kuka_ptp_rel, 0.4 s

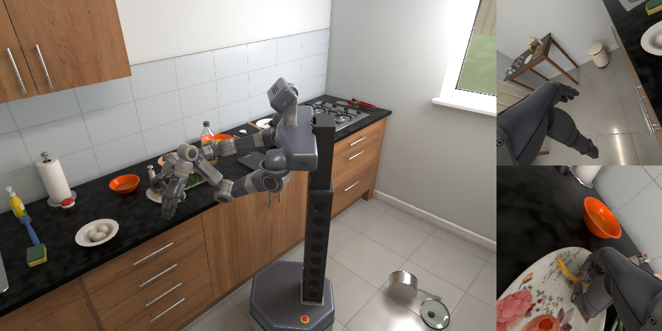R joints -4 75 -67 32 36 -63 49, 729 -35 6, 0 0 -100, 99 -16 0, 0, tips 18 35 106, 19 55 108, 7 44 64, -10 43 57, -22 41 52. L joints -20 64 28 96 -68 -113 19, 497 314 190, 2 -2 -100, -36 -93 1, 96, tips 15 12 123, 21 -106 124, 4 -106 125, -13 -107 122, -28 -104 102. Torso joints 571. Base. Camera 12 1316 982, 14 -86 -50, -99 -14 -4

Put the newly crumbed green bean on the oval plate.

R: PTP_REL {A1 0.10, A2 -0.21, A3 -0.04, A4 0.26, A5 -0.15, A6 0.01, A7 0.19}
